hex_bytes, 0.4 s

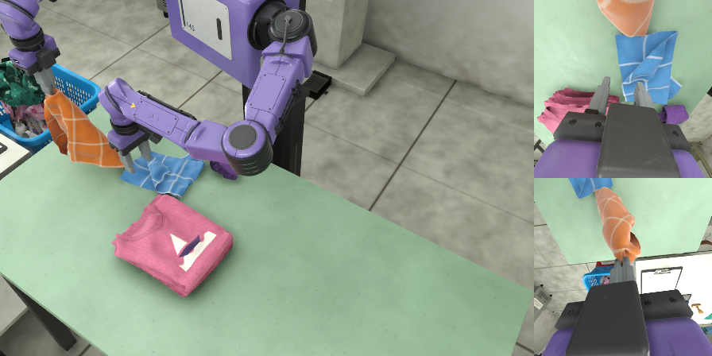R -529 763 940, 0 100 0, -49 0 -87, 2. L -336 937 856, -1 100 0, 63 1 77, 45. Base. Camera 1835, 0 76 65, 100 0 0

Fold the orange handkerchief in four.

9167CE8047F97F7779FFF7178C68077F78047828668E07FC78C
